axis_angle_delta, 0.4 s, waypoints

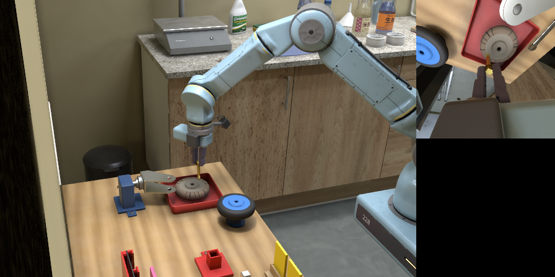R 544 -320 127, 0 0 -100, 62 -78 0, 12. Base. Camera 904 829 795, -28 -85 -45, -95 31 2

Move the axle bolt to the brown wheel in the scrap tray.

position: 1.3 -2.7 -1.1; rotation: -0.02 -0.02 -1.00 8.3; gripper: 0.0
